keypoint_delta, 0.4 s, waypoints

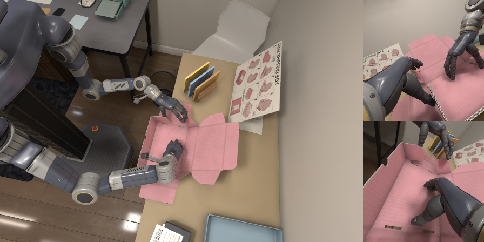R 5 957 266, -9 99 8, 38 -4 92, 96, tips 16 -10 123, 21 106 124, 4 106 125, -13 107 122, -28 104 102. L 27 897 422, 39 77 -50, -76 58 29, 96, tips 14 14 122, 21 -106 124, 4 -107 125, -13 -107 122, -28 -104 102. Base. Camera 1753, 6 91 42, 100 -7 0

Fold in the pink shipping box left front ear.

R499517500497496505489503487t499502500i500501500m500495502r500500500 L471504416492514559508540555t502497501i500500500m500500500r500500500 B500500500
